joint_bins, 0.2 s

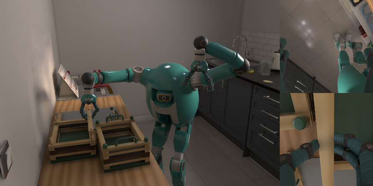R joints 102 61 -56 73 85 -104 83, 609 -274 970, 3 -3 -100, 67 -74 4, 20, tips 0 -19 145, 12 18 146, -12 18 146. L joints 140 92 -77 103 -58 115 -41, 398 313 1169, 0 0 -100, 0 -100 0, 126, tips 0 75 145, 12 -74 147, -12 -74 147. Torso joints 410. Base. Camera 1659 639 1552, -84 -45 -31, -47 88 -2

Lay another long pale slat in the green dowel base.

129 127 128 112 125 130 113 9 128 128 128 128 128 128 128 128 128 128 128 128 128 128 128 128 255 128 128 128 128 128 128 128 128 128 128 128 128 128
